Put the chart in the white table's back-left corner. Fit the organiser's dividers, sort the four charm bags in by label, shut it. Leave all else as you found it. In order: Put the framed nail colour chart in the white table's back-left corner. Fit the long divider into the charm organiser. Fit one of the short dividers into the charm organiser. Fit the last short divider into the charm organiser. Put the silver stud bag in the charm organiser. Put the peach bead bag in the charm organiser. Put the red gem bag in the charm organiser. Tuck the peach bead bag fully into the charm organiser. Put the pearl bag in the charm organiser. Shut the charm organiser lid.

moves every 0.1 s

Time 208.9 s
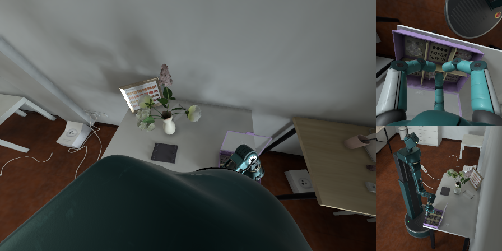C558 R574680286500600500410500545016t500483637i514508637m486508637e515647250 E538558

Rt500464518i536521519m464521519
Rt500444514i547527514m453527514
Rt500452504i542524504m458524504
Rt500468498i528516497m472516497
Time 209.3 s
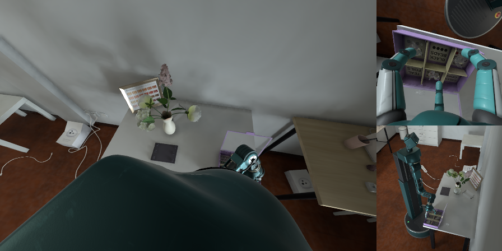C558 R574680286500600500410500545121t500430655i559534656m441534656e515647250 E538558

Rt500486497
hold
hold
hold
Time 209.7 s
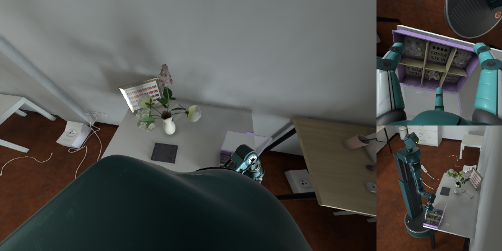C558 R574680286500600500410500545148t500416653i572542653m428542652e515647250 E538558

Rt500509500i496498500m504498500
Rt500513500i491495500m509495500
Rt500512500i490494500m510494500
Rt500508500i491495500m510494500
